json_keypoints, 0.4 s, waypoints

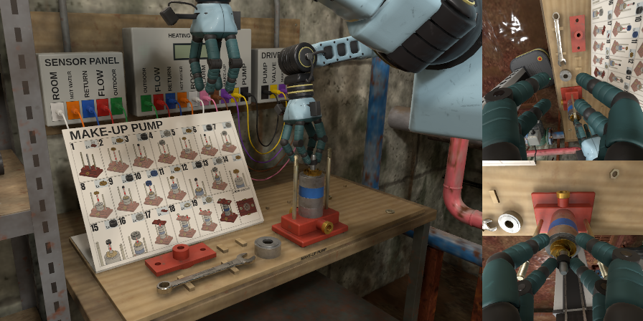R 398 -60 197, -19 5 -98, -24 -97 -1, 29, tips 18 -22 131, 19 23 131, -19 16 135, -19 -15 134. L 423 212 383, 0 0 -100, 93 -37 0, 29, tips 19 23 131, 19 -23 131, -19 -23 131, -19 23 131. Base. Camera -110 757 464, 63 -73 -28, -76 -65 0
{"right": {"points": [420.2, -66.5, 314.5, 403.5, -36.6, 197.0, 391.7, -83.8, 196.7], "thumb": [18.3, -22.3, 130.7], "index": [18.6, 22.6, 131.3], "middle": [-18.6, 16.0, 134.8], "ring": [-18.6, -14.6, 134.5]}, "left": {"points": [423.1, 212.0, 502.5, 446.1, 203.4, 382.6, 400.4, 221.5, 382.5], "thumb": [18.6, 22.9, 131.0], "index": [18.6, -22.5, 131.2], "middle": [-18.6, -22.5, 131.1], "ring": [-18.6, 23.0, 131.3]}, "base": [0.0, 0.0, 0.000]}

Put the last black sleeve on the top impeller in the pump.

{"right": {"points": [430.0, -68.5, 305.8, 403.9, -36.2, 190.6, 392.0, -83.4, 190.4], "thumb": [18.3, -21.8, 131.2], "index": [18.6, 21.9, 131.2], "middle": [-18.6, 1.8, 130.2], "ring": [-18.6, -1.8, 130.7]}, "left": {"points": [423.6, 212.0, 502.3, 446.7, 203.4, 382.3, 400.7, 221.6, 382.4], "index": [18.6, -23.1, 131.1], "middle": [-18.6, -22.2, 130.5], "ring": [-18.6, 23.3, 131.5]}, "base": [-0.1, 0.0, 0.000]}
